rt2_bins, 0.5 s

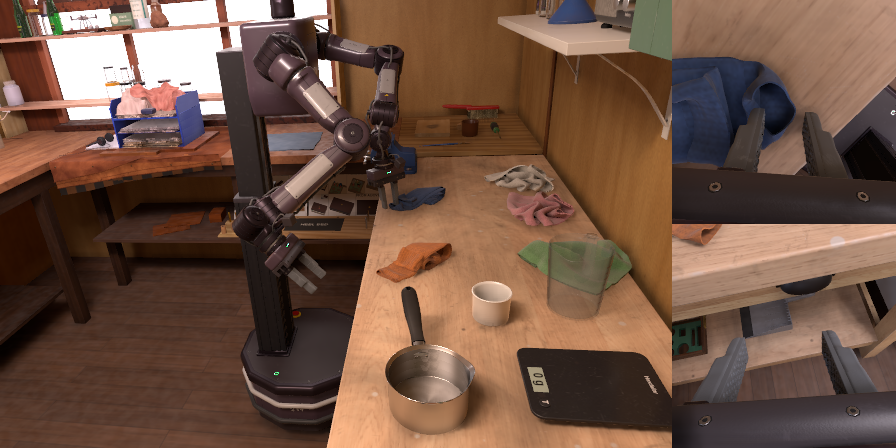R 190 -571 897, 72 -12 -68, -17 -99 0, 59. L 359 -109 902, 12 -5 -99, -84 -53 -7, 30. Base. Camera 407 -1584 1514, -14 90 -42, 99 12 -7

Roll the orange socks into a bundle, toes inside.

0 128 128 128 128 128 128 117 125 126 128 128 131 128 185 128 128 128
